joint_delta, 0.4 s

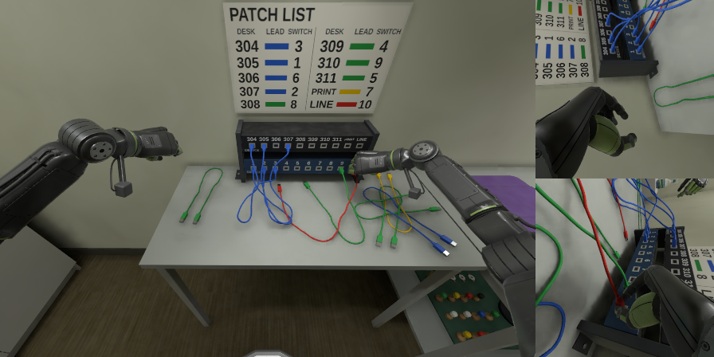R joints 61 44 -49 58 105 -58 -113, 666 -316 885, 68 2 -73, -3 100 0, 1, tips 16 36 124, 16 59 125, 6 45 63, -10 43 56, -22 42 51. L joints 61 60 -47 104 62 -56 -39, 593 298 1006, 63 32 -71, -46 89 -1, 15, tips 15 -26 124, 15 -68 125, 7 -43 74, -10 -40 66, -22 -39 59. Torso joints 374. Base. Head 0 42. Camera 106 0 1350, 75 0 -67, 0 -100 0

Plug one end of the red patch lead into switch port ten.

R511483501467499492485499t504533484i507466482m500500501r500500500l500500500 L500499500498500500499499t500500500i500501500m500500500r500500500l501500499 B500500500
